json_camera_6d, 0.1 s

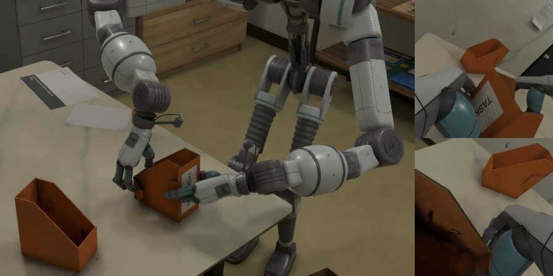R -199 119 1825, 8 71 70, -66 57 -49, 50, tips 21 23 153, 30 93 154, 6 93 155. L -67 134 1762, -67 -1 74, 67 -43 60, 62, tips 21 -1 153, 21 -113 155, 9 -55 90. Base. Camera 1153, 6 -85 -53
{"right": {"position": [-0.199, 0.119, 1.825], "rotation": [0.745, 0.427, -0.512, -0.662, 0.566, -0.492], "gripper": 0.050, "thumb": [0.021, 0.023, 0.153], "index": [0.030, 0.093, 0.154], "middle": [0.006, 0.093, 0.155]}, "left": {"position": [-0.067, 0.134, 1.762], "rotation": [-0.309, -0.903, -0.299, 0.671, -0.430, 0.604], "gripper": 0.062, "thumb": [0.021, -0.001, 0.153], "index": [0.021, -0.113, 0.155], "middle": [0.009, -0.055, 0.090]}, "base": [0.000, 0.000, 0.000]}

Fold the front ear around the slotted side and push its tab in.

{"right": {"position": [-0.194, 0.117, 1.827], "rotation": [0.745, 0.426, -0.513, -0.662, 0.567, -0.490], "gripper": 0.049, "thumb": [0.021, 0.023, 0.153], "index": [0.030, 0.090, 0.154], "middle": [0.006, 0.093, 0.155]}, "left": {"position": [-0.068, 0.134, 1.762], "rotation": [-0.310, -0.902, -0.299, 0.669, -0.431, 0.605], "gripper": 0.048, "thumb": [0.021, -0.006, 0.153], "index": [0.021, -0.112, 0.155], "middle": [0.009, -0.055, 0.090]}, "base": [0.000, 0.000, 0.000]}
